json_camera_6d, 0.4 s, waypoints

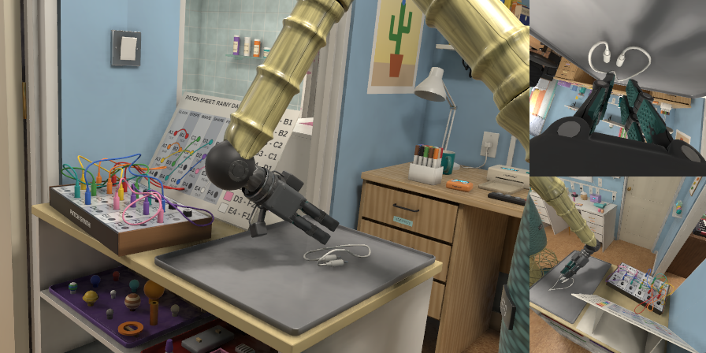R 108 96 1036, 73 50 47, -41 -24 88, 22. Base. Camera 1217, 8 -97 -23
{"arm": {"position": [0.108, 0.096, 1.036], "rotation": [-0.555, 0.831, -0.029, -0.405, -0.240, 0.882], "gripper": 0.022}, "base": [0.000, 0.000, 0.000]}

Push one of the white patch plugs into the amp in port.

{"arm": {"position": [0.111, 0.105, 1.038], "rotation": [-0.548, 0.836, -0.028, -0.413, -0.242, 0.878], "gripper": 0.022}, "base": [0.000, 0.000, 0.000]}
